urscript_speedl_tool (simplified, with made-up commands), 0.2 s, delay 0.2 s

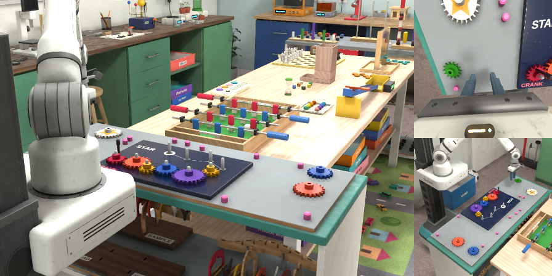R -402 531 1610, 0 100 0, 86 0 -51, 33. Base. Camera 637, 0 34 94, 100 0 0

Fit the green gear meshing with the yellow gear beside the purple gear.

speedl(in_tool([-0.008, -0.188, 0.089, 0.04, 0.01, -0.01]), a=5)
rq_move(179)
set_base([0.000, 0.000, 0.00])
